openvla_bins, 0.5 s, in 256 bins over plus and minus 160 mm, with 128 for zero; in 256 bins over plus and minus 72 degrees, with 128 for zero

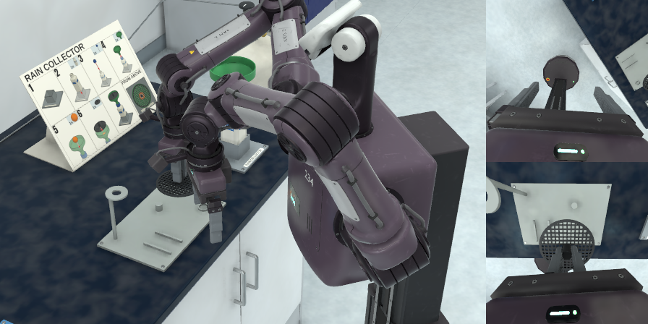R -155 30 1986, 0 82 57, 40 -52 76, 17. L -66 101 1505, 1 82 57, -29 -54 79, 110. Base. Camera 1319, -1 -82 -57

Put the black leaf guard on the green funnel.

154 42 150 128 128 128 25 128 128 128 128 128 128 255 128 128 128
